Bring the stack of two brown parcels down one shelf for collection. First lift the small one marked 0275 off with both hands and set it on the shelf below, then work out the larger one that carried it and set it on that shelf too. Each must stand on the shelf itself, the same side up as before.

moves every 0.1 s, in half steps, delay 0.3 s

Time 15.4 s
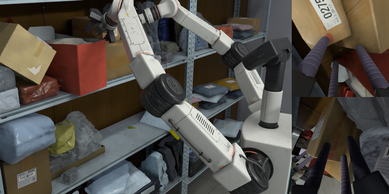C519 R468551644407535492493503600047e610584651 L449555610450548572526588460072e516582492

hold
R501498496 L504498499
R498500491 L505498505
R495500486502498500500 L508496508500498502500
R491498485502496500500 L510498509500496502500
R488500482500496500500 L510496509500496500500
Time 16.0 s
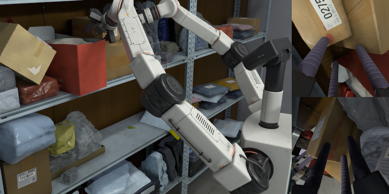C519 R468551644406534492493504600047e609584651 L449555611450548572526588460072e517582493

R487496478500496500500 L512494509500498500500
R486492474502494500500 L517488513
R487486470 L523480516501500502500
R490484466502492499500 L527478517501500504500
R491490465 L526480519
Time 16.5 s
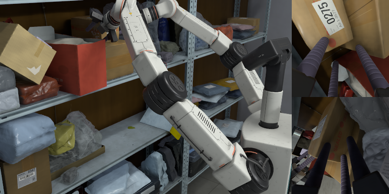C519 R466551643406534490491504600046e608584650 L449554611446548569529587461072e518580495

R489498464 L526486521501506504500
R486502465
R489504464
hold
hold
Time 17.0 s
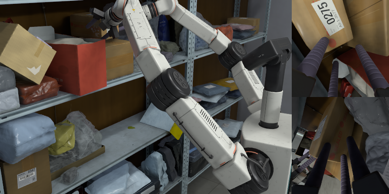C519 R466547643406533489490505599045e606584649 L449551611443548567530588462072e521579497

R495506462 L530494518
R504508453 L540494514499510504500
R526510441502492499500 L561492505499512506500
R551510429500490500500 L590492494500514506500
R574510422500488498500 L613492486503516505500
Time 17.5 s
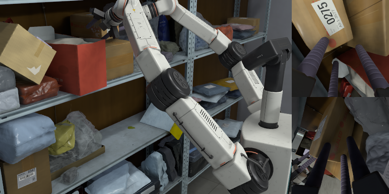C519 R467547642406532489490505599045e607584649 L450552610443549566530587462072e521578496

R587508417501484496500 L627492481505518503500
R591510418501482494500 L633494481507518504500
R591512420502482492500 L633494482507520504500
R591514420504482493500 L633494481506520501500
R591514420503484495500 L634494479506520501500
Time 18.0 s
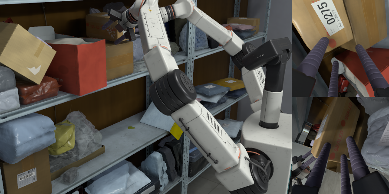C519 R487547632406528484486509599046e623586657 L470552602446547570528588462072e523575479

R592514423503484495500 L634496479507520504500
R592512423504484493500 L634496479507520504500
R592514424504484493500 L630498478505518503500
R587518427504484493500 L627502479505518505500
R575534441504486493500 L614518490505518505500
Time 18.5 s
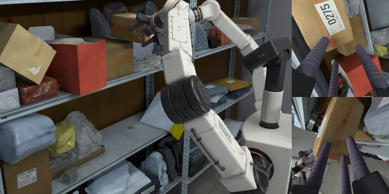C519 R519548619408527473475512596046e646595664 L501552590453542578525591466072e531573454

R556560461504488493500 L593544507503516505500
R534586480 L572570525
R519606499506492493500 L555590537
R514616508 L547600541
R514616510 L545602543
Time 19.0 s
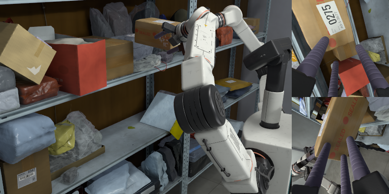C519 R540557613410526466469514594046e659609669 L523561585457538582523592469072e537574443

R516614510 L544602538
R516614510506496493500 L542604538499510504500
R515612514 L538604537
R516612517505496495500 L537602534
R518612517 L537604534
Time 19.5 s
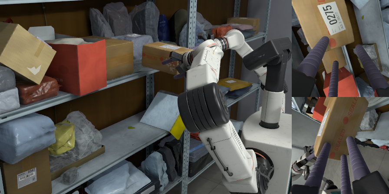C519 R547586622410527464467514593046e672635673 L530590593458538583523592470072e539572444

R520610520503496497500 L535604534497508505500
R512604524503498497500 L526600536
R500596531505504495500 L512594542
R483584541507512496500 L489584551495504505500
R461572554509520496500 L468572560
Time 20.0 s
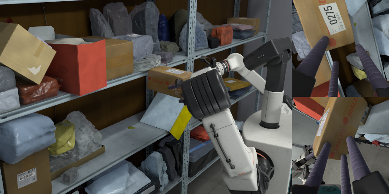C519 R553613630411527463465514593046e682656668 L536616601459537583522593469072e541568453

R447562563511524497500 L452564568495502505500
R441558568511528499500 L444560572493502504500
R441556569511530499500 L444556574495502505500
R441554568511528499500 L444556574495500503500
R441554568513528499500 L442556574495500503500
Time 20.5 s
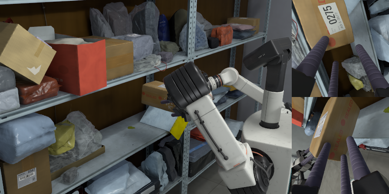C519 R545634646407532479481509598046e688665663 L528637616458539582522592467073e531569476

R441552568513528499500 L444554574497500505500
R440554565511528499500 L444556574497500505500
R440554563511530499500 L446558575
R444558558513530499500 L449562571499502504500
R447564553513528497500 L453566569499502504500
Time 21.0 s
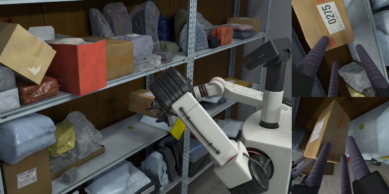C519 R528652669407534511512500599046e682655668 L509655638456543579523590463073e520580502

R450568551513528497500 L460568568499502504500
R450570549513528499500 L462572569
R453566539513524499500 L467568564499504504500
R458558526511518497500 L476560554
R468544510507512498500 L491544541500504502500
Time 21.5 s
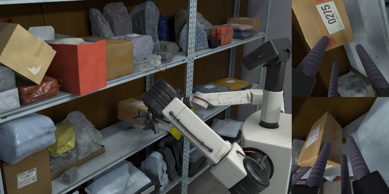C519 R514671688415533542541491591046e665642676 L494674656454545577524589462073e515597521

R479530495 L505530528
R486516482503496497500 L513516520500506502500
R487510478 L521514516
R487512478 L523512516
hold
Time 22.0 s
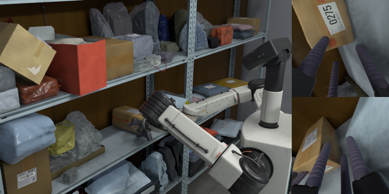C519 R509683694422532554553487584046e651636679 L487686663453546575525589462072e513608530

R488512481501492494500
L524506519
hold
R490510483 L523506516
R493510486 L521506514
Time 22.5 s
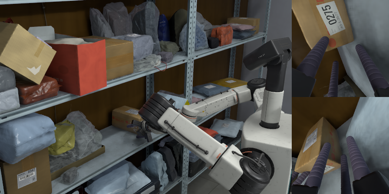C519 R508683694422531554554488584046e650636679 L487686663452545576526589464072e513610530

R496510491 L516504508
R500508498 L512504501
R512506501502494492500 L511500490
R525496500501492494500 L512494476
R538478489501490496500 L516478461
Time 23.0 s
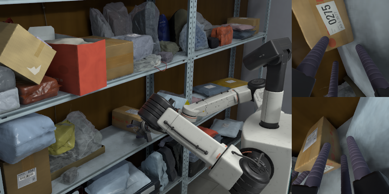C519 R508683694421532553552488585047e651637679 L487687663453545576525589463073e512609529

R550470474500486494500 L530470448
R554468458500480494500 L540468440
R553466447499474496500 L542466434
R547466444497472497500 L540464434
R541466444497470497500 L535466435
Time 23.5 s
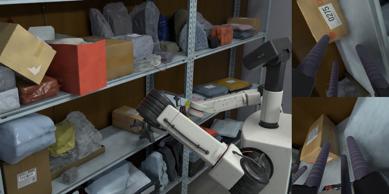C519 R519679690418536543541485590047e669645675 L494682653455546577523589460072e511601520

R536468447497470497500 L532468438
R534468447497472497500 L530466440
R536470447497472497500 L530466440
R530474456496476499500 L524472448
R520482470498484500500 L515480465
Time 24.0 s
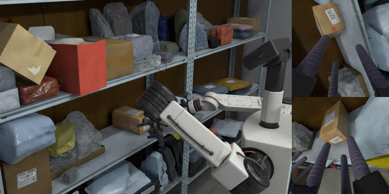C519 R531670675410540519515487598047e685659666 L504673635455546577523589460072e512590506

R510492484499490498500 L509490482
R504496493
hold
hold
hold
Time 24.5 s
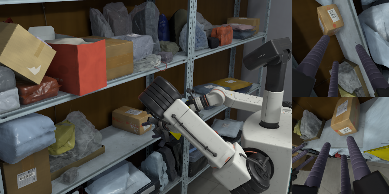C519 R536667668409541506501489599047e689662662 L508669627455546577523589460072e514586499

hold
hold
L499496498
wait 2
R499496496500500500540 L501498496500500500540
R496486491500500502540 L501490488499498498540
R492472483498500501540 L500478477497496497540
R483448469492502500540 L500462461493492496500
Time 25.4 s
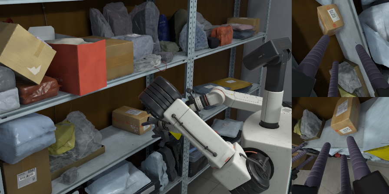C519 R535667668409541506501489599047e689662663 L507669627455546577523589460072e514586499

R476428457487504501528 L498448444489488493500
R470414449487504501500 L496436435488486491500
R467408444485504500500 L497434433486486490500e566444436
R466402440485504502500 L491430432488490491500
R463396435486506505500 L487426431487496493500
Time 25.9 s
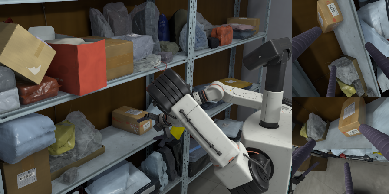C519 R532656662409541505503495600116e684657667 L507661619453552571529586457116e522576491

R462390430486506507500 L484422432489500493500e518494414
R461388428486506507500 L482422433489504493500e496514412
R461388428488508507500 L477424436489506495500e478532416
R461390428487508509500 L477422436489506495500e456552423
R462390430485508509500 L477424438489504495500e449558435
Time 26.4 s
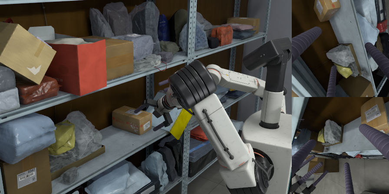C519 R521626644408538504508511599116e664631675 L504640599453563562538577450116e534568464

R460388432485508509500e428412482 L472424439491504496500e469542451
R456392437487508509500 L469422443489502495500e492522467
R452394444487508509500 L466420448489500495500
R447392449485508509500 L461420453489498495500
R444394453485508509500 L456422456487498495500
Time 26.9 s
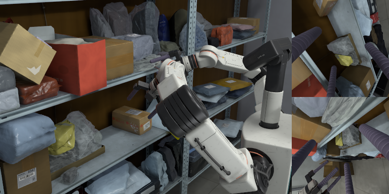C519 R509596625406533506515525596116e644606671 L497619583459571558539570441116e526579447

R444396453487510509500 L455420457487496495500
R445396455487510511500 L455420459487496495500e504484524
R444400459487508511500 L458424462489496495500e501486529
R442408469489508510500 L459430465489496495500
R435426487492508508500 L468442471490498498500
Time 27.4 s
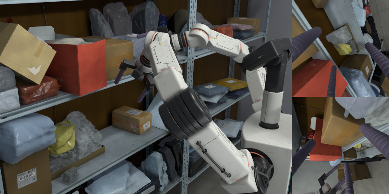C519 R493567611404527511521538590116e626586657 L485597570463579548544561434116e529577449

R431446511492506506500 L479458478494498499500
R424472538495504503500 L489476487
R419492560 L497490497
R416502571500502500500 L500496500
R417506574
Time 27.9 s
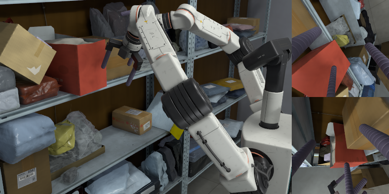C519 R477548607404523515524548584116e612578645 L477582563465584541547554430116e530574455

R418506572500504500500
R418506572
R423506565502504500500
R431510561502504500500
R444510550502504500500
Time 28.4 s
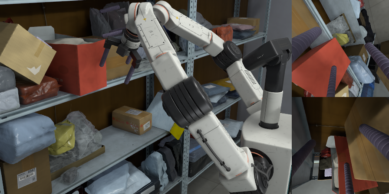C519 R451548626405525517527549583116e591583638 L476581562465584541547554430116e530573455

R459510539500506500500
R477506525
R488504514501504502500
R496502509
hold
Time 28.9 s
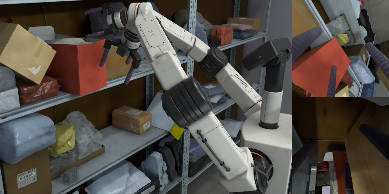C519 R434551639406526520531548582116e577588628 L476581562465584541547554430116e530573455

R504498501500500500500
hold
hold
hold
hold
R506498501 L503498503
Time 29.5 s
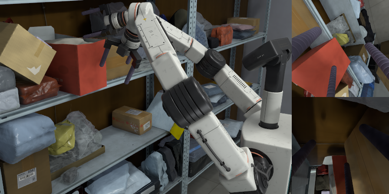C519 R433552641406525521531548582116e576589628 L476581562465584541547554430116e530573455

hold
hold
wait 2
R504506499
R504518499
R504522501 L504498501
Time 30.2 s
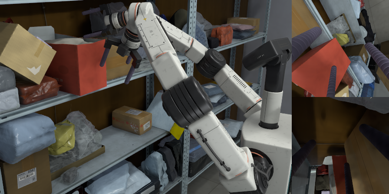C519 R433552641406525521531548582116e576589628 L476581562465584541547554430116e530573455

R504516501
R507516496
R515522489
R531524475
R550526457
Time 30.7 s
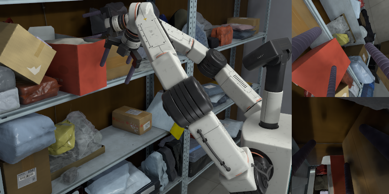C519 R434555641405524521531549582115e579589633 L476581562465584541547554430116e530573455

R564528442
R574528430
R505496497500500500500
L498500500
R502500500 L500500502
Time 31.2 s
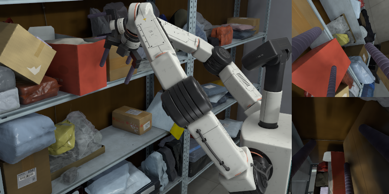C519 R441555636405519523530549582114e588587639 L476581563465584541547554430116e530573455

hold
L502498500
hold
R502504500499500498497
R502510500498500493500
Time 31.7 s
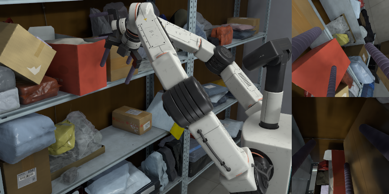C519 R441554635405519523530549582116e588587639 L476581563465584541547554430116e531573455

R500516500498500491500
R500520500498500491496
R503522497498500491500
R510522492498500493504
R523524481
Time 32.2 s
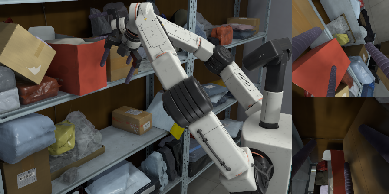C519 R441555635405522523531549581111e586587638 L476581562465584541547554430116e530573455

R539524469
R551522453 L504496499
R560520443
R561518439
R551516445
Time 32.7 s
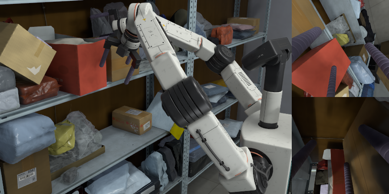C519 R445555633405520524531549581113e592585641 L476582563465584541548554430116e530573455

R538520456 L502498500
R524526469
R516534477
L500498498
R506538483
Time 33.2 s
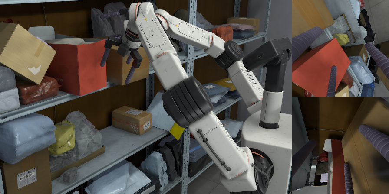C519 R456553623405520524531546583114e599581642 L476581563465584541547554430116e530573455

hold
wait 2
R503538486
R501538490
R495538495
R493534496
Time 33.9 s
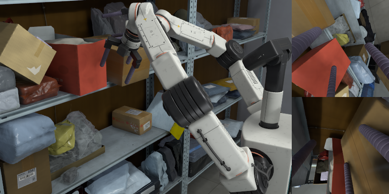C519 R457553622405519524530545584114e600581642 L476581563465584541547554430116e530573455

R492528498
R497516497
R501498496
R516482494496500491500
R537468493496500493500
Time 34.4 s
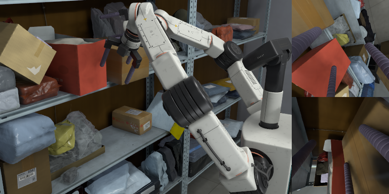C519 R455554625405521523531548582114e598582642 L476581563465584541547554430116e530573456

R561466495494502492500
R579474491494502490500
R592480488495502488500
R599482486495502488500
R601484485493502488500
